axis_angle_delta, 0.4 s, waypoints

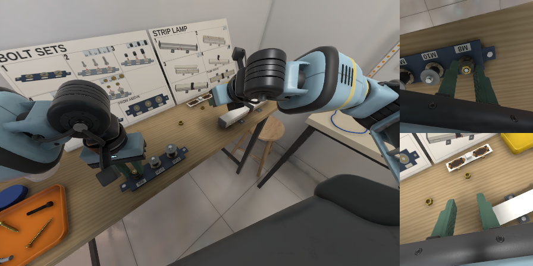R 566 -213 917, 71 6 -70, 8 -100 -1, 33. L 446 86 840, -1 0 -100, 14 99 0, 25. Base. Head -20 48. Camera 226 -27 1179, 63 -23 -74, -34 -94 0

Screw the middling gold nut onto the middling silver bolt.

right position: 1.8 0.0 -0.8; rotation: -0.34 0.87 0.35 5.7
left position: 0.3 0.7 1.6; rotation: -0.01 -0.27 0.96 5.7
base: 0.0 0.0 0.0
